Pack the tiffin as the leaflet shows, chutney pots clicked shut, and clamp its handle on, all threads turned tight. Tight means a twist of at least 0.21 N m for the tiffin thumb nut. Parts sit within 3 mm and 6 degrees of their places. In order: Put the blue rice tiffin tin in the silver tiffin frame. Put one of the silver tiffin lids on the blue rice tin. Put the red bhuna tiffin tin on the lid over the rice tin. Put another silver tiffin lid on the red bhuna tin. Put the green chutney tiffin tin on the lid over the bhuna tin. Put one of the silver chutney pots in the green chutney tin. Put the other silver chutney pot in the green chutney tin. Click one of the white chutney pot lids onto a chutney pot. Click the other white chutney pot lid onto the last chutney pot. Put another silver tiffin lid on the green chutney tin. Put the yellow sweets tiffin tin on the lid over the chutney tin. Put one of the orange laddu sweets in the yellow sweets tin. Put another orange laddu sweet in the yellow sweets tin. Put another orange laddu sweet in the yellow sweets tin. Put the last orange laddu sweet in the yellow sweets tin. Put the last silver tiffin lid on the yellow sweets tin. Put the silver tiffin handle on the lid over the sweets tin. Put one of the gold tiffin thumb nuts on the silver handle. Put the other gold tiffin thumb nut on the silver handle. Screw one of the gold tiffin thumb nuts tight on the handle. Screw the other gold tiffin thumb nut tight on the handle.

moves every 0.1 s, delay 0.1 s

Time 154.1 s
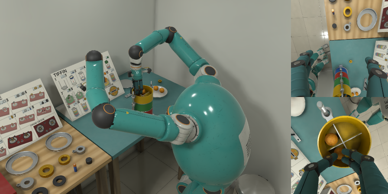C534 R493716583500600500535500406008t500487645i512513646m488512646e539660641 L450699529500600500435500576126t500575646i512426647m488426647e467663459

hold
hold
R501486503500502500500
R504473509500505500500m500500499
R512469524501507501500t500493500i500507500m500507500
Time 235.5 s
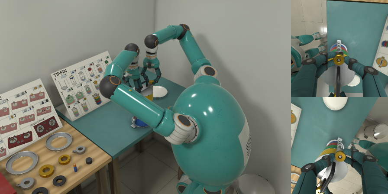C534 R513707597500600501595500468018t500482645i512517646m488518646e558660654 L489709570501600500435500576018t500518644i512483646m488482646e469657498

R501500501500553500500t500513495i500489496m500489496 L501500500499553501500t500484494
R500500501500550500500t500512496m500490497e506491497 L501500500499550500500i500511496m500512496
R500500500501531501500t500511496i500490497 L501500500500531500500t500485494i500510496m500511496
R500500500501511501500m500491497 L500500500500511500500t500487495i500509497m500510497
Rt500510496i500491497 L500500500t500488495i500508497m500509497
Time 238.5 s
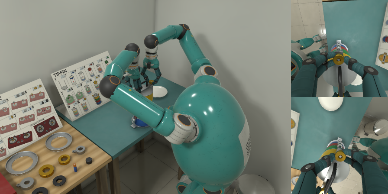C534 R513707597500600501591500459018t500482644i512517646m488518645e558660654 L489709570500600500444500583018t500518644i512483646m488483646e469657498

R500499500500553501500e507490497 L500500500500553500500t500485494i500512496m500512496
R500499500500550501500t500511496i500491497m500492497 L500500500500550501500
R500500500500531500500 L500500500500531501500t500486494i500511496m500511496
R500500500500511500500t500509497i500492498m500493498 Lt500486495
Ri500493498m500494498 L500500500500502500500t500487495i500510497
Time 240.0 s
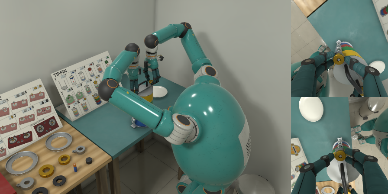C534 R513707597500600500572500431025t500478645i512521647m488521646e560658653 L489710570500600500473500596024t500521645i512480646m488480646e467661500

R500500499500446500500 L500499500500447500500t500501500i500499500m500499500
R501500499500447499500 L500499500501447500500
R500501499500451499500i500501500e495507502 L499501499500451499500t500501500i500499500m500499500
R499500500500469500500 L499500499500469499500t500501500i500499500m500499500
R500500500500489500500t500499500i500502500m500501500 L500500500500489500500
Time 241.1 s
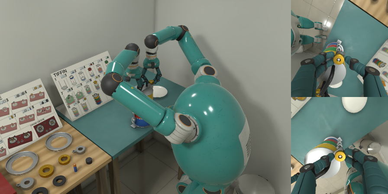C534 R513707596500600501598500521023t500479645i512520647m488520646e557662654 L489709570500600500406500533024t500521645i512480646m488480646e471653498

R500500500500521500500t500509497i500492498m500493498 L500501500500521500500t500489496i500508497m500508497
R500499500500535501500t500516494i500487496m500488496 L500501500500535500500t500481492i500514495m500514495
R500499501500547501500t500518493i500485495m500486495e507491498 L501500500500547500500t500482492
R501499501500552500500t500517493 L501500500500552501500t500483493
R501499500500554500500t500515494i500487496m500488496 L501500500500554501500t500484494m500512496
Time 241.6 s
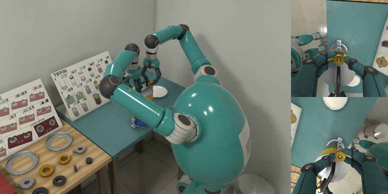C534 R513707597500600500595500468018t500482644i512517646m488517646e559660654 L489709570500600500435500576018t500518644i512483646m488483646e469658498

R501499500501554501500t500513495i500489496m500490497e507490497 L501500500499554501500t500485494i500511496m500511496e496510504
R501500500501550501500t500512495i500490496m500491497 L501500500499550500500t500486495i500510497
R500499500500531500500t500511496i500490497m500492497 L501500500500531500500m500510497
R500499500500510500500t500510496i500492497 Lt500487495
Rm500493498 L500500500500502500500i500510497m500509497
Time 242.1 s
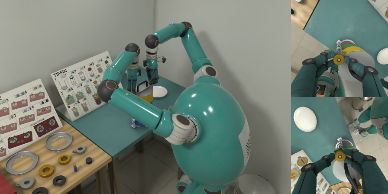C534 R513707597500600500536500407018t500482645i512517646m488517646e561656652 L489709570500600500517500598019t500518645i512483646m488483646e466663500

R500500500500500500500t500510497 Lt500488496i500509497
Lt500489496m500509497
Rt500507497i500494498m500495498 L500500500500499500500t500492497i500506498m500506498
R500500500500498500500t500503499i500498500m500498500 L500500500500497500500t500497499i500502499m500502499
R500500500500494500500t500499500i500501500m500501500 L500500500500494500500t500501500i500499500m500499500
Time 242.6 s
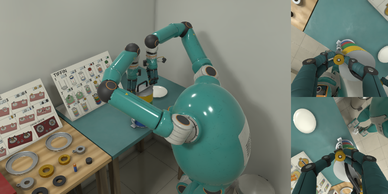C534 R513707597500600500535500406019t500482645i512517646m488518646e561656652 L489709570500600500519500598019t500519645i512483646m488483646e466663500

R500500500500487500500t500498500i500502500m500502500 L500500500500488500500t500502500i500498500m500498500
R500500500500479500500t500498500i500502500m500503500e499501500 L500500500500479500500t500502500i500498500m500498500
R500500500500466500500 L500500500500465500500i500498500
R500500500500453500500 L500500500501453500500
R500500499500447499500i500502500e494508502 L499500499501448500500t500501500m500499500e505485495
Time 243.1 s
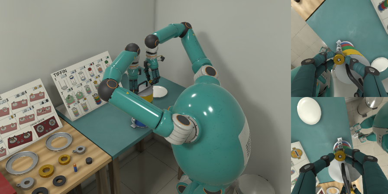C534 R513707597499600500565501424024t500479645i512520647m488521646e560658653 L489709570500600500483500599024t500521645i512480646m488480646e467661500

R499500499500446499500t500499500m500501500 L499499499500447499500i500499500m500499500
R499500499500446499500e495508503 L500499499500446499500t500501500i500499500m500498500
R500501499499450499500t500498500 L500501500500449499500t500501500i500499500
R501500500499469500500m500501500 L500500500501469500500i500499500
hold
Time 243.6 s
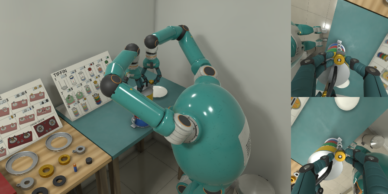C534 R513707596500600500599500514027t500478645i512522647m488522646e557663654 L489710570501600500408501540027t500523645i512478646m488478646e471654498

R500500500 L500500500500499500500
Lt500501500
Rt500503500i500496500m500496500 Lt500497500i500504500m500503500
R500500500500502500500t500504500 L499500500500502500500t500496500m500504500
R499500499501506500500t500504500i500496500m500496500 L499500500500506500500i500504500
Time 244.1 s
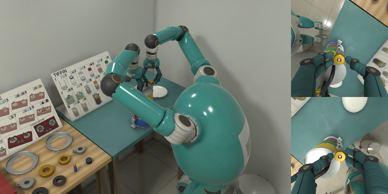C534 R513707596500600500597500522027t500477645i512521647m488522646e557663655 L489709570500600500405500531027t500523645i512478646m488478646e471654497

R499500499501512500500t500507498i500494498m500495499 L500500500500512500500t500497499
R500500500500521500500t500513495i500489496m500490496e504494499 L500500500500521500500t500489496i500508497m500508497e499502501
R500500501500535501500t500517493i500486495m500486495 L500500500500535501500t500482492i500514495m500514495
R500499501500547501500t500514495i500488496m500488496 L501500501500547501500i500514495
R500499501500553500500t500509497i500492497m500493498e506490497 L501500500499553500500t500483493i500514495m500513495
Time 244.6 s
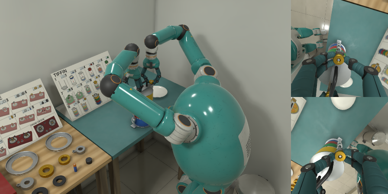C534 R513708596500600501599500487019t500482645i512517646m488518646e558661654 L489710570500600501422500562019t500518644i512482646m488482646e470656498

R500499501500553500500 L501499500499553500500t500484494i500513496m500512496
R500499500501553501500t500508497i500493498m500494498 L501500500500553501500t500485494i500511496
R500499500501550501500i500492498m500493498e506491497 L500500500500550501500m500511496
R500499500500531500500t500509496i500491497m500492497 L500500500500531500500t500487495i500510496m500510497
R500499500500511500500t500507498i500493498m500494498 L500500500500511500500m500509497
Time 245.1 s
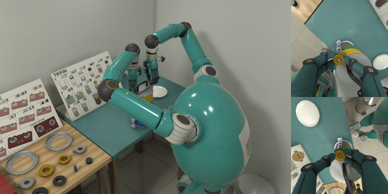C534 R513708597500600501544501410019t500482645i512518646m488518646e561656652 L489710570500600500509500600018t500518644i512483646m488483646e467663500

Rt500507498i500494498 Lt500488496i500509497
Rm500495499
Rt500505498i500495498m500496499 Lt500491497i500507498m500507498
R500500500500498500500t500502499i500498499m500499499 L500500500500497500500t500497499i500502499m500502499
R500500500500494500500t500499500i500501500m500501500 L500500500500494500500t500501500i500499500m500499500
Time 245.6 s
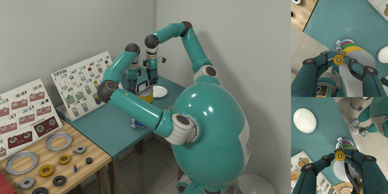C534 R513707597500600501535501406020t500481645i512518646m488518646e561656652 L489710570500600500519500598018t500518645i512483646m488482646e466664500

R499500500500488500500t500498500i500502500m500502500 L500500500500488500500t500502500i500498500m500498500
R499500500500479500500t500497500i500503500m500503500 L499500500500479500500t500502500i500498500m500498500
R500500500500465499500t500498500m500502500 L499500500500465499500e503491496
R500500500499453499500 L500500500501453499500
R500500499499448499500e495507502 L500499499500448500500
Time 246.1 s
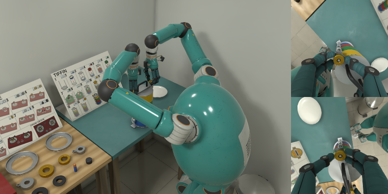C534 R513707597500600501565501424026t500478645i512521647m488521646e560658653 L489710570500600500483500599024t500521645i512480646m488479646e467661500

R500501499500447500500i500501500m500501500 L499500499500447500500t500501500i500498500
R500500499500446500500t500499500 L499500500501446500500m500499500
R500500499500450499500e495508502 L500500500501450499500t500501500e508485497
R500500500500469500500 L500499500500469499500t500501500
R501500500500490500500m500501500 Lm500499500
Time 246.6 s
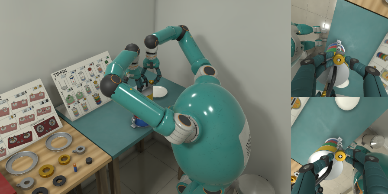C534 R513707596500600501599500513028t500477645i512522647m488522646e557662654 L489710570500600500408500540026t500522645i512478646m488479646e471654497

L500500500500499500500t500501500
Li500499500
Rt500504500i500496500m500496500 Lt500497500i500504500m500503500
R500500500500502500500i500495500 L500500499500503500500t500496500m500504500
R500500500500506500500t500504500i500496500m500496500 L501500499500506500500
R500500500500512500500t500506498i500495499m500495499 L501500500500512500500t500494498i500505499m500504499
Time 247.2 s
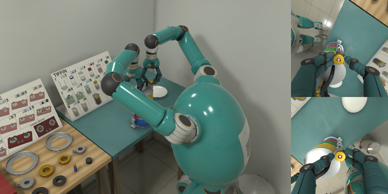C534 R513708596500600501598500521023t500479645i512520647m488520646e557663654 L489709570500600500406500533024t500521645i512480646m488480646e471653497

R500500500500521500500t500514494i500489496m500490496 L500500501500521500500t500486494i500510496m500510496
R500500500500535501500t500516493i500488495m500489496e505494499 L500500501500535501500t500480492i500514495m500514495
R501499501500547501500t500513495i500490496m500491497 L501500500500547501500t500483493i500513495m500512496
R501499501500552501500t500510497i500492497m500493498e508489497 L501500500500552500500t500486495i500511497
R500499500501554500500 L502500500499554500500t500487495i500510497m500510497
